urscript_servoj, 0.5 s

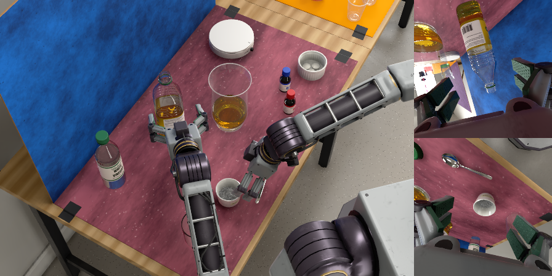R joints 91 -6 -106 90 -105 57 -137, 427 276 129, 19 33 -92, -86 51 0, 112. L joints -12 26 17 125 29 -46 2, 598 422 217, 94 -1 -33, 1 100 0, 112. Torso joints 344. Camera -356 546 1527, 55 -12 -83, -25 -97 -3
servoj([1.5945, -0.1091, -1.8474, 1.5736, -1.8280, 0.9898, -2.3879]) # right
rq_move(0) # right
servoj([-0.2055, 0.4598, 0.2948, 2.1796, 0.5101, -0.7988, 0.0393]) # left
rq_move(0) # left
set_torso([0.344])

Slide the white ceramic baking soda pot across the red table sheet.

servoj([1.6620, -0.0131, -1.7988, 1.7039, -1.7823, 1.0394, -2.3802]) # right
servoj([-0.2052, 0.4603, 0.2952, 2.1784, 0.5107, -0.7989, 0.0393]) # left
